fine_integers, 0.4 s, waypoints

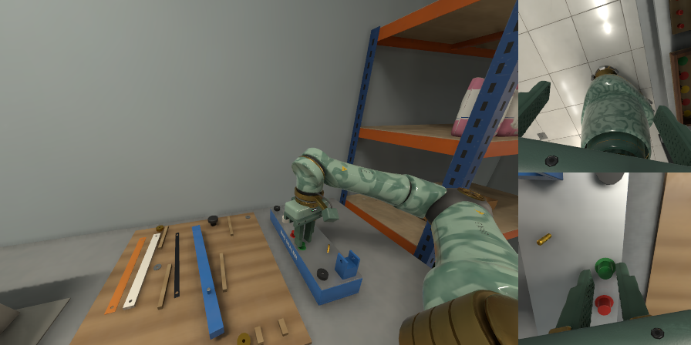R 402 -426 85, 1 0 -100, 27 96 1, 25. L 330 350 63, -7 -1 -100, 49 -87 -3, 110. Base. Head -46 20. Camera 222 -67 423, 65 -67 -35, -72 -70 0
40172,-42632,8454,4212,31081,76,2457,33041,34978,6328,-30231,-7988,1111,11000,0,0,0,-7995,3547

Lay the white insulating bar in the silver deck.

41803,-40222,13269,2122,31336,-9,2456,32995,35013,6300,-30271,-7987,1052,11000,-13,-10,0,-7993,3548
